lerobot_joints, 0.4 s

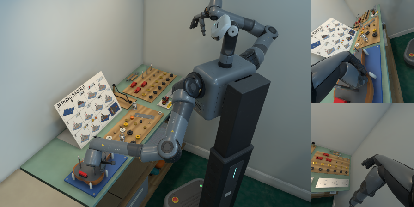R joints 61 87 -32 123 80 -85 53, 550 -253 498, 0 0 -100, 100 0 0, 96, tips 17 -13 122, 29 106 123, 6 107 125, -18 107 121. L joints -46 43 40 93 98 -71 -76, 177 614 72, -2 -1 -100, -88 48 1, 8, tips 18 -32 123, 24 -55 124, 6 -59 125, -13 -42 61. Torso joints 756. Base. Camera -789 953 1287, 65 -44 -62, -54 -84 3
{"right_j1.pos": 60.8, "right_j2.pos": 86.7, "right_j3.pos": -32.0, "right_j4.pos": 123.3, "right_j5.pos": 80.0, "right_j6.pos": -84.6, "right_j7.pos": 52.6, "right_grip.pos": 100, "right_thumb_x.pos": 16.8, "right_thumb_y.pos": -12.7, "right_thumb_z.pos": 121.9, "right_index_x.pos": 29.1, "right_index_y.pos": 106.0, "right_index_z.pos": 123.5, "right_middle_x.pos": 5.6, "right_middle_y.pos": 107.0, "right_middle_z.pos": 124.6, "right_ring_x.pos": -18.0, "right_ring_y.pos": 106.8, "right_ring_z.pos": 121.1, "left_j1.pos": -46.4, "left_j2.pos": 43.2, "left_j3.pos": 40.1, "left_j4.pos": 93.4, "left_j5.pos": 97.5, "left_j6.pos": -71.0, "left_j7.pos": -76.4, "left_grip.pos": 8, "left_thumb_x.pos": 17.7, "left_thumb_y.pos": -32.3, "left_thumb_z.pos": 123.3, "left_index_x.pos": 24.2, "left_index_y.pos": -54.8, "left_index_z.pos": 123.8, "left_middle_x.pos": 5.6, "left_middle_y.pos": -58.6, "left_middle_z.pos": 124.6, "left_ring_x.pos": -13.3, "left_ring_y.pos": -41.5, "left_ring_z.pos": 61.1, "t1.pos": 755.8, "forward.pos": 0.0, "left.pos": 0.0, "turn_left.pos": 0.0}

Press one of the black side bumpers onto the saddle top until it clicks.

{"right_j1.pos": 60.8, "right_j2.pos": 86.6, "right_j3.pos": -32.1, "right_j4.pos": 123.2, "right_j5.pos": 79.9, "right_j6.pos": -84.6, "right_j7.pos": 52.5, "right_grip.pos": 100, "right_thumb_x.pos": 16.8, "right_thumb_y.pos": -12.7, "right_thumb_z.pos": 121.9, "right_index_x.pos": 29.1, "right_index_y.pos": 105.9, "right_index_z.pos": 123.5, "right_middle_x.pos": 5.6, "right_middle_y.pos": 107.0, "right_middle_z.pos": 124.6, "right_ring_x.pos": -18.0, "right_ring_y.pos": 106.8, "right_ring_z.pos": 121.1, "left_j1.pos": -46.1, "left_j2.pos": 43.2, "left_j3.pos": 39.9, "left_j4.pos": 93.1, "left_j5.pos": 97.5, "left_j6.pos": -70.9, "left_j7.pos": -76.5, "left_grip.pos": 1, "left_thumb_x.pos": 17.7, "left_thumb_y.pos": -34.9, "left_thumb_z.pos": 122.8, "left_index_x.pos": 24.2, "left_index_y.pos": -54.0, "left_index_z.pos": 123.5, "left_middle_x.pos": 5.6, "left_middle_y.pos": -57.4, "left_middle_z.pos": 123.8, "left_ring_x.pos": -13.3, "left_ring_y.pos": -41.6, "left_ring_z.pos": 59.9, "t1.pos": 755.9, "forward.pos": 0.0, "left.pos": 0.0, "turn_left.pos": 0.0}
